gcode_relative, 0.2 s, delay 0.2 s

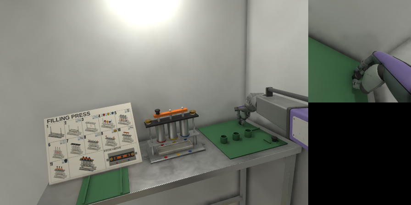R 859 -251 889, 16 -4 -99, 95 -25 17, 20, tips 15 29 122, 24 64 123, 7 64 123, -9 32 78, -18 32 70. Base. Camera 8 356 1366, 95 -12 -29, -16 -98 -14

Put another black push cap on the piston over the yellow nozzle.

G91 G1 X0.0 Y0.0 Z0.0 A0.0 B0.0 C0.0 S3.6
M100 (thumb) 1.0 10.2 -2.8
M100 (index) -0.8 1.4 -0.1
M100 (middle) 0.1 -6.1 -1.9
M100 (ring) 0.3 -0.2 -1.7
M100 (little) 0.4 0.0 -2.1
